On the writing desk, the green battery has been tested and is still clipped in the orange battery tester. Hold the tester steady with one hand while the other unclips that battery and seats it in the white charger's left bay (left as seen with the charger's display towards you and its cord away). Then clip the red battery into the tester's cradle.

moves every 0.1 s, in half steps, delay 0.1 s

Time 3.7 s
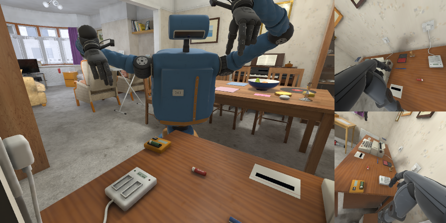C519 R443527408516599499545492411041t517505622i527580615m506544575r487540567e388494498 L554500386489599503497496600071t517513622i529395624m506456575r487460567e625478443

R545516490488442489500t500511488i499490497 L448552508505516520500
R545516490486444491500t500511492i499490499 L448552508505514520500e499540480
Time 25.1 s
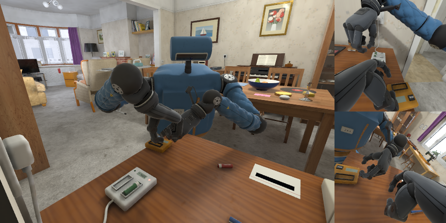C519 R497561357499600500594501535006t517530608i525562609m506544575r487540566e443542403 L500574392443574535546494588019t517479608i526430609m506457574r487460566e604576422

R406486536500532500500e402508548 L547476478497486482500i500505500
R408486536500532500500 L561480471495482476500t500502499i500502499
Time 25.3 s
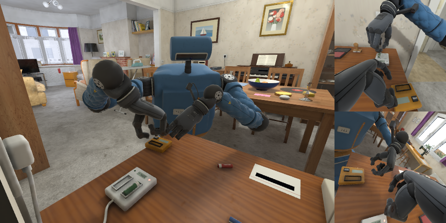C519 R486560361499600500597501523006t517530608i525562609m506544575r487540566e431543408 L504571390445578531542493591010t517472608i526435609m506457574r487460566e604573420

R408488534502534500500 L568486465493480474500t500498498i499510496m500500498r500500498
R406488536502534498500 L570490463493478472500t500502500i500501500m500500501r500500501
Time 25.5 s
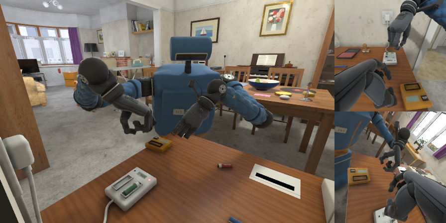C519 R476559364499600499600501510006t517530608i525562609m506544575r487540566e420544415 L512570385451583525534491594009t517472607i525437609m506457574r487460566e607568419

R406486536500534500500 L570494463493478472500t500498500m500500501r500500501
R408486534500532500500 L570496465493478472500t500496499i500501500m500500501r500500501
